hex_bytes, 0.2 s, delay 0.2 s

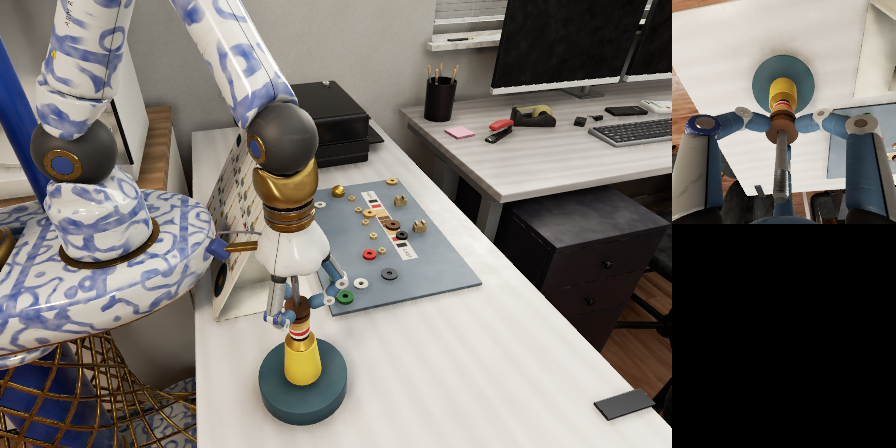R -58 433 415, 0 100 0, 37 0 93, 30, tips 0 -25 132, 19 11 132, -20 11 132. Base. Camera 607, -1 57 82, 100 1 0

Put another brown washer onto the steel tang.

7FD801806800800800E4C8007EF80681C80280B7F2811814800800800
